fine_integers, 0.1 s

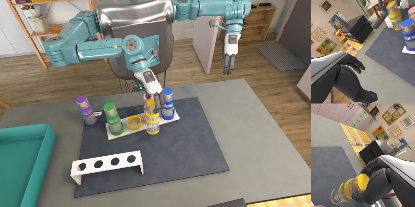R 579 -44 218, 7 -7 -100, 96 29 5, 42, tips 14 17 124, 21 73 125, 4 74 125. L 460 310 231, 0 0 -100, -94 35 0, 66, tips 15 -6 124, 21 -87 125, 4 -87 125. Base. Camera 1061 -136 734, -68 14 -72, 25 97 -5
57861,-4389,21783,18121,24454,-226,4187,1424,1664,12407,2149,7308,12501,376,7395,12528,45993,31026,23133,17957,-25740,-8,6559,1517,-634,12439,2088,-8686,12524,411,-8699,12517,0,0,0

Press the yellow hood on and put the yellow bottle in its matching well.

54248,-8243,22088,18517,23931,-448,2686,1832,5705,11104,2015,4811,11742,488,5970,12119,45973,31038,23149,17966,-25744,-24,6539,1503,-605,12440,2064,-8740,12590,397,-8642,12531,0,0,0
